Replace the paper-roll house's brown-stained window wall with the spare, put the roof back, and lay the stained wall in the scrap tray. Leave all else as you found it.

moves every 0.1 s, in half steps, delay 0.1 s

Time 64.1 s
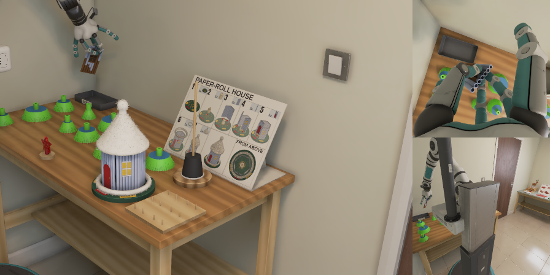C522 R395641815531584544529536411006t500489647i589471645m507509647r493509647l411471645e345514724

R484528542519480504500
R484534542519480504500
R482538540519480504500
R480542542519480504500
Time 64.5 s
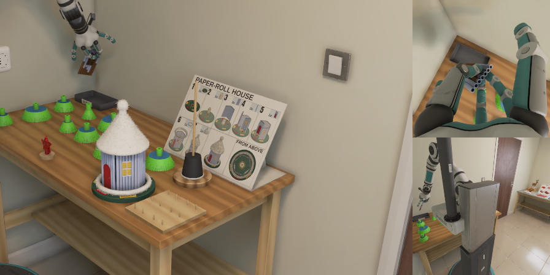C522 R391648825521578559541548422006t500489647i589471645m507509647r494509647l411471645e349521730

R481556552524478501500
R486570560532476499500
R494578555532478497500
R498574542527484493500
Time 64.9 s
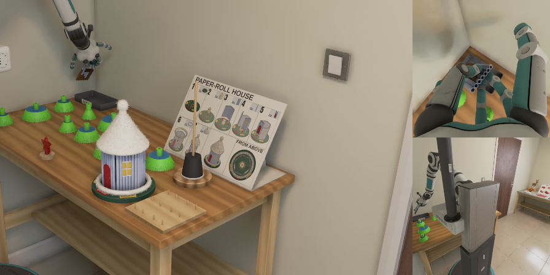C522 R388663839510564576553561441006t500489647i589471645m507509647r494509647l411471645e355538740

R501558526521492494500
R501538512514496497500
R502516502
hold
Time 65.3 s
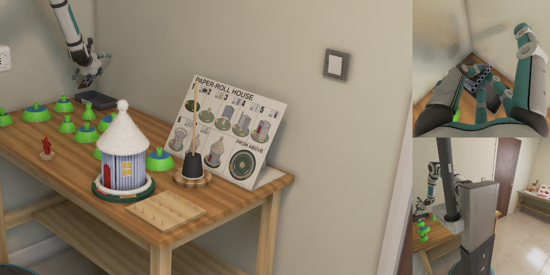C522 R388672843508555583557565450006t500489647i589471645m507509647r494509647l411471645e358550744

hold
R500502498
R500514498
R500528498
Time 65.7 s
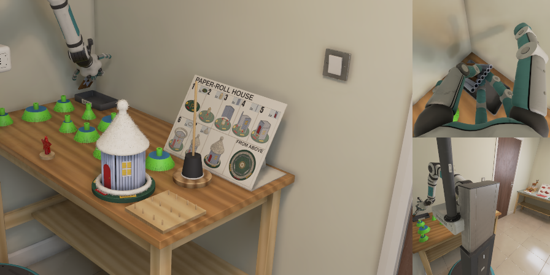C522 R388674843508555583557565450006t500489647i589471645m507509647r494509647l411471645e358552744

R500538498
R500540498r507490493
R498538498500502500500
R500530498
